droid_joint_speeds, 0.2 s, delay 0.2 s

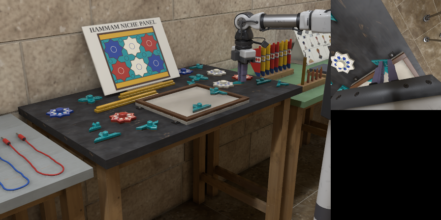R joints 43 100 -95 83 -79 87 -50, 826 -14 81, 0 0 -100, -100 1 0, 12. Torso joints 618. Base. Camera -509 761 504, 89 -30 -34, -33 -94 -2

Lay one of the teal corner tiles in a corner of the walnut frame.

[-0.02, -0.02, 0.03, 0.17, -0.03, 0.00, -0.51, 0.91, 0.000, 0.000, 0.000, 0.00]
